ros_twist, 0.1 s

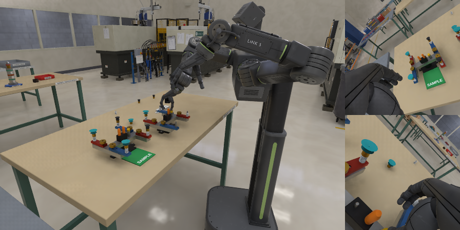R 489 48 111, 0 0 -100, 97 -25 0, 38, tips 13 14 104, 20 65 106, 5 65 105, -9 34 56, -18 33 50. L 315 472 350, 0 0 -100, -100 0 0, 81, tips 13 10 103, 18 -89 104, 3 -89 105, -11 -90 102, -24 -88 86. Base. Camera 220 1203 521, 19 -91 -36, -98 -20 0

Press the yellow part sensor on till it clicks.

right_twist: {linear: {x: -0.005, y: 0.001, z: -0.022}, angular: {x: 0.00, y: 0.00, z: 0.00}}
right_gripper: {position: 0.039}
right_thumb: {thumb_x: 0.000, thumb_y: 0.000, thumb_z: 0.000}
right_index: {index_x: 0.000, index_y: 0.000, index_z: 0.000}
right_middle: {middle_x: 0.000, middle_y: 0.000, middle_z: 0.000}
right_ring: {ring_x: 0.000, ring_y: 0.000, ring_z: 0.000}
right_little: {little_x: 0.000, little_y: 0.000, little_z: 0.000}
left_twist: {linear: {x: -0.004, y: 0.000, z: 0.001}, angular: {x: 0.00, y: 0.00, z: 0.00}}
left_gripper: {position: 0.081}
left_thumb: {thumb_x: 0.000, thumb_y: 0.000, thumb_z: 0.000}
left_index: {index_x: 0.000, index_y: 0.000, index_z: 0.000}
left_middle: {middle_x: 0.000, middle_y: 0.000, middle_z: 0.000}
left_ring: {ring_x: 0.000, ring_y: 0.000, ring_z: 0.000}
left_little: {little_x: 0.000, little_y: 0.000, little_z: 0.000}
cmd_vel: {linear: {x: 0.000, y: 0.000}, angular: {z: 0.00}}
